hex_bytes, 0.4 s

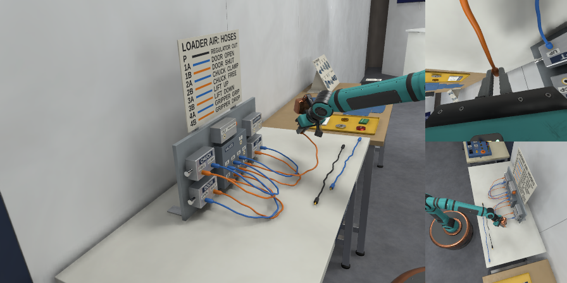R 356 518 1387, -24 71 67, -94 0 -34, 13. Camera 650, -3 36 93, 100 8 0

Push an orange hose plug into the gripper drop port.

715AAC79958D80657EFFC
